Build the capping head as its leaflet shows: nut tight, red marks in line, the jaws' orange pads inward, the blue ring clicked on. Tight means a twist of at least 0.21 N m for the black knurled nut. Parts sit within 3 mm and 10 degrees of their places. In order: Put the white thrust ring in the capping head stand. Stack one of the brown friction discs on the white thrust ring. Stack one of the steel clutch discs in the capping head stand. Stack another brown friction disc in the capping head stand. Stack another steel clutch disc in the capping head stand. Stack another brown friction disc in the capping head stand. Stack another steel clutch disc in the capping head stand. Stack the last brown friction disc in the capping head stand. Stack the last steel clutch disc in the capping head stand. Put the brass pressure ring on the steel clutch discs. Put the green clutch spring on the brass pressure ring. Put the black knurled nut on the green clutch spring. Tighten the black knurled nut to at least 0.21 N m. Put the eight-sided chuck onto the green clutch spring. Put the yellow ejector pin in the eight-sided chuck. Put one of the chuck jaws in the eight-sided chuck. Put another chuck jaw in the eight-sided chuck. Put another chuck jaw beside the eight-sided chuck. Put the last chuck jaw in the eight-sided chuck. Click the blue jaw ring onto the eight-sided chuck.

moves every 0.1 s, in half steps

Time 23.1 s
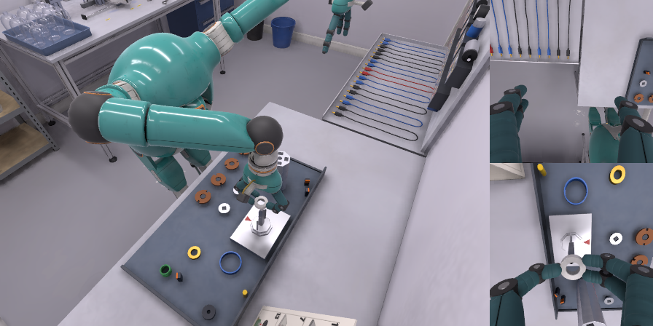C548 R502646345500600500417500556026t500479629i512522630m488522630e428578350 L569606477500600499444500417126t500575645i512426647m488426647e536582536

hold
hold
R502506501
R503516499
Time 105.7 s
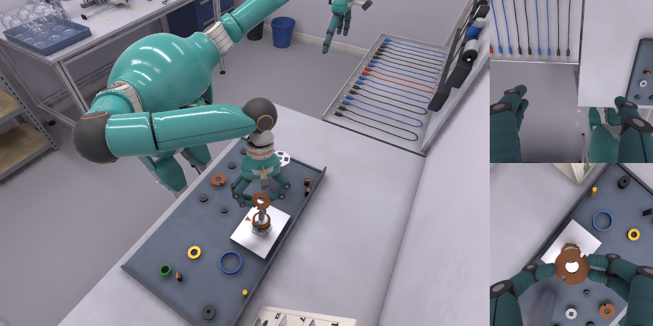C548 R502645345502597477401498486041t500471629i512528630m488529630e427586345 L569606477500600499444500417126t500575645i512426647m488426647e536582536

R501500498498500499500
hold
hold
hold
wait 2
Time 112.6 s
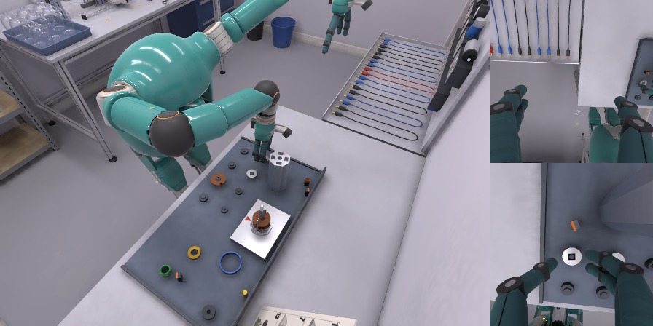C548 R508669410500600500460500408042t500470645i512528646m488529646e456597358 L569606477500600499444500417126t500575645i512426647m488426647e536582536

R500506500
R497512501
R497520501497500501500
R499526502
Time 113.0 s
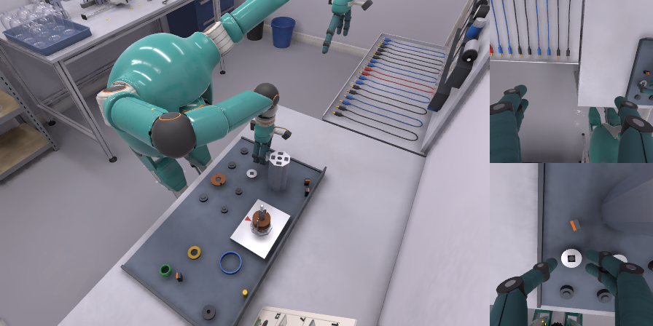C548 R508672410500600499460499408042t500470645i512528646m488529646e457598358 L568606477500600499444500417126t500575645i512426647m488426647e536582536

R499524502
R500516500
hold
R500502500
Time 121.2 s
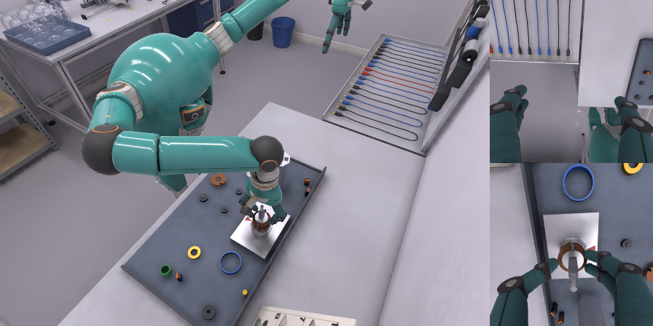C548 R503659345498600499417499555039t500472645i512527647m488528646e429592343 L569606477500600499444500417126t500575645i512426647m488426647e536582536

R500498500t500495500i500505500m500505500
R500488500501498503500t500489500i500511500m500510500
R500472500502496501500
R499446502500490500500
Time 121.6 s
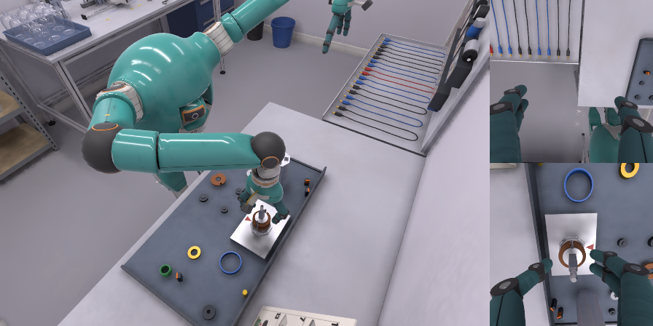C548 R503655345498600500415498553057t500462645i512536647m488536646e429592343 L569606477500600499444500417126t500575645i512426647m488426647e536582536

R492426507498482499500
R477424531498474499500i500501500
R461438554500470500500e464468504
R447464572500466500500e457474500
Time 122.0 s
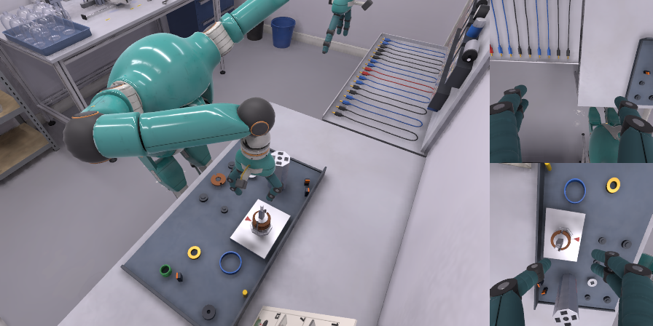C548 R497640353499600499406499535060t500461645i512538647m488537646e424586344 L569606477500600499444499417126t500575645i512426647m488426647e536582536

R441488579500464500500e454484497
R438498585502460501500
R438500585502460501500
R439502583502460501500
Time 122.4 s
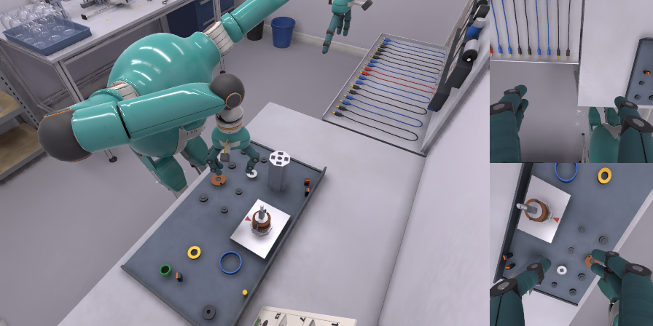C548 R483639371500600498400500506060t500461645i512538647m488537646e415583344 L569606477500600499444499417126t500575645i512426647m488426647e536582536

R438506585502460501500
R443522579502462501500e482496500
R451542569502462501500e491498500
R467570546502464501500
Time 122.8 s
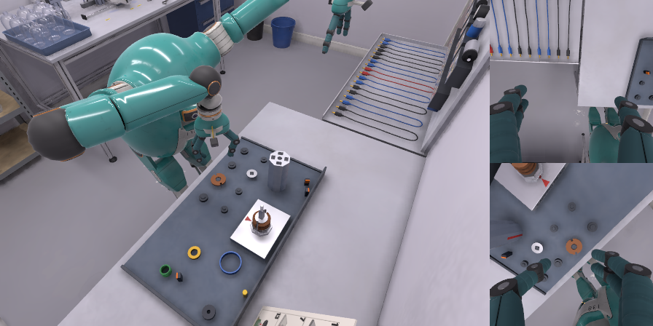C548 R471646387500600498403500477060t500461645i512538647m488537646e411582343 L568606478500600499444499417126t500575645i512426647m488426647e536582536

R484592521503466499500
R496596507503472499500
R499586502502478501500
R500562500502484501500
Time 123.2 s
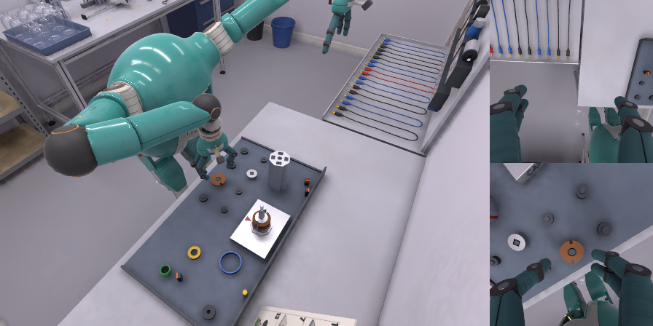C548 R470665388500600500409500458060t500461645i512538647m488537646e415590340 L569606477500600499444500417126t500575645i512426647m488426647e536582536

R500538500500490500500e509512496
R500516500e504500500
R500504500
hold
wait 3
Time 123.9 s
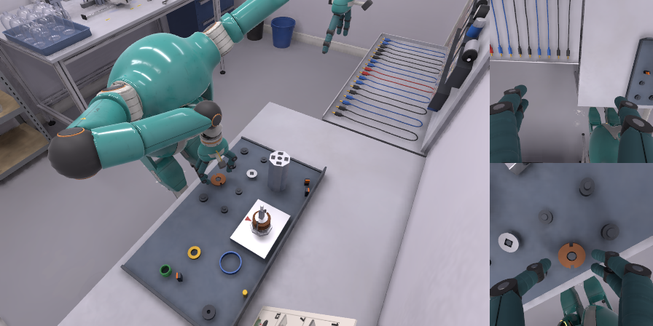C548 R470669388500600500410500456060t500461645i512538647m488537646e416591340 L569606477500600499444500417126t500575645i512426647m488426647e536582536

hold
R500506500
R500512500
R500522500
R502528501502500501500
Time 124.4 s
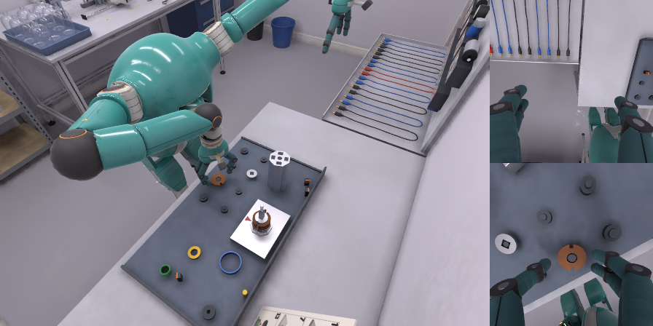C548 R470671388500600499410500456060t500461645i512538647m488537646e417593340 L569606477500600499444500417126t500575645i512426647m488426647e536582536

R502524501
R500516500
R498508499
hold
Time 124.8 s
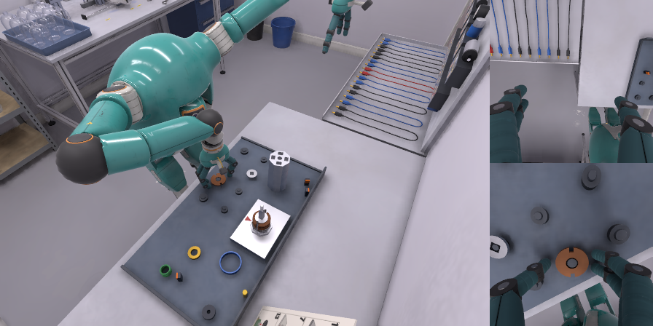C548 R470675388500600500410500456060t500461645i512538647m488537646e418595339 L569606477500600499444500417126t500575645i512426647m488426647e536582536

R500500500
hold
Rt500504500i500496500m500496500
Rt500512500i500488500m500488500
Ri500488500
Rt500502500i500498500m500499500
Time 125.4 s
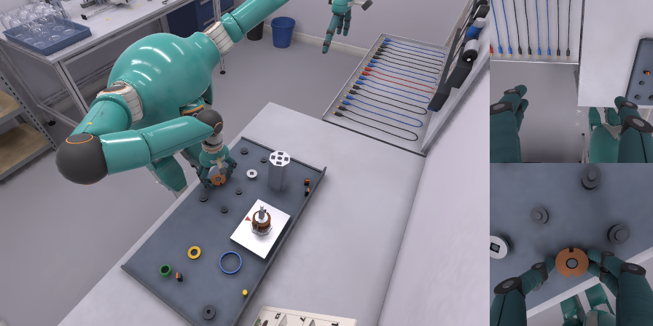C548 R470675389500600500410500456044t500469645i512530647m488530646e418595339 L569606477500600499444500417126t500575645i512426647m488426647e536582536

Rt500506499i500496499m500496499
Rt500513497i500491498m500491498
Rt500516496i500488497m500487497
hold
Rt500516496i500487497m500486497
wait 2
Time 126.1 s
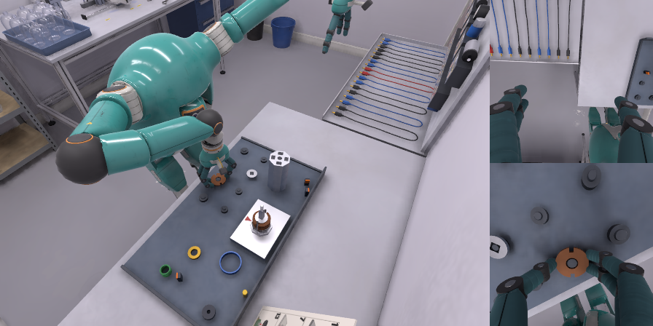C548 R470675388500600500410500456041t500470645i512529646m488529646e418595339 L569606477500600499444500417126t500575645i512426647m488426647e536582536

R500488500m500487497
R500474500
R501452498500508500500
R503430495500516500500e477468509
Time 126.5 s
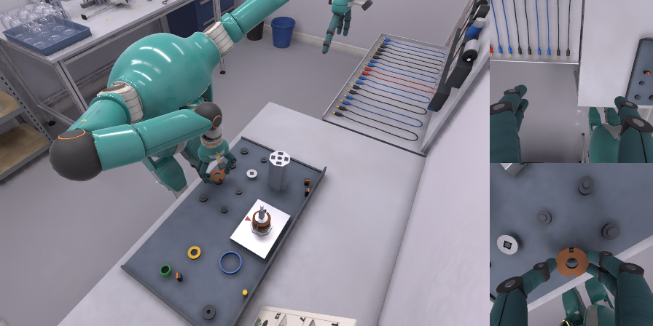C548 R470667388500600500409500459041t500470645i512529646m488529646e416592340 L569606477500600499444500417126t500575645i512426647m488426647e536582536

R509414487500526500500e476462512
R516412477500536500500
R528418463500542500500
R538428450500544500500
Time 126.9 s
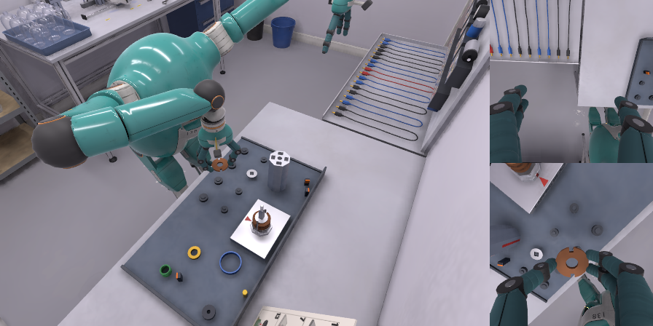C548 R475649382501600500401501486041t500470645i512529646m488529646e412586342 L568606477500600499444500417126t500575645i512426647m488426647e536582536

R547446436500546500500
R554462427500548500500
R557482421499548502500e524496506
R558494420499548502500e530496507
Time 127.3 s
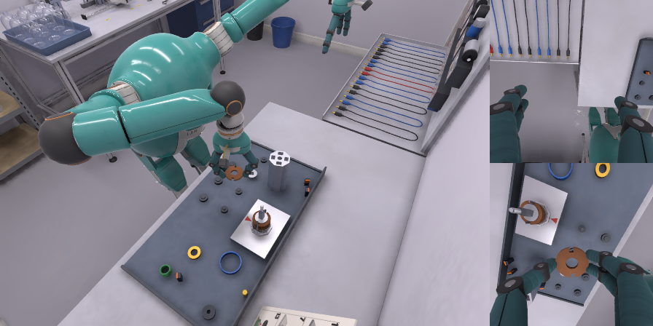C548 R487642366500600501402499522041t500470645i512529646m488529646e415585343 L569606477500600499444500417126t500575645i512426647m488426647e536582536

R558498420498546499500e536502505
R558500420498542499500e540506505
R555502425498536499500e542508506
R547502436498528499500e539508507
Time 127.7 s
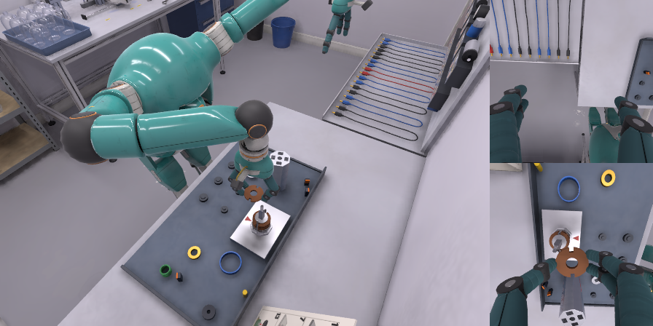C548 R499642349500600500413500550041t500470645i512529646m488529646e423586344 L569606477500600499444500417126t500575645i512426647m488426647e536582536

R531506458498518499500e527506505
R516510477498510499500
R507506490
hold
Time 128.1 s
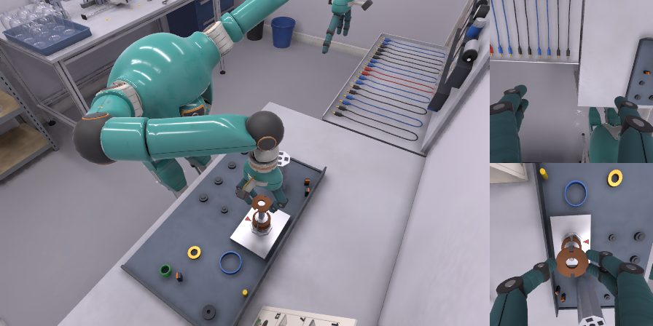C548 R502643345500600500417500556041t500470645i512529646m488529646e427587345 L568606477500600499444500417126t500575645i512426647m488426647e536582536

hold
hold
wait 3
R502506501
R501516503
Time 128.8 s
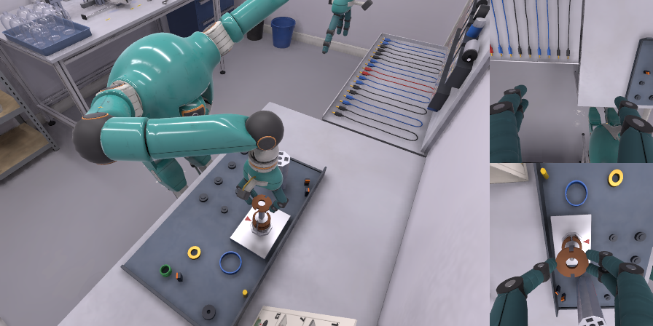C548 R502644345500600500417500555041t500470645i512529646m488529646e427587345 L569606477500600499444500417126t500575645i512426647m488426647e536582536

R501528503
R500536500
R500534500503500499500
R500528500
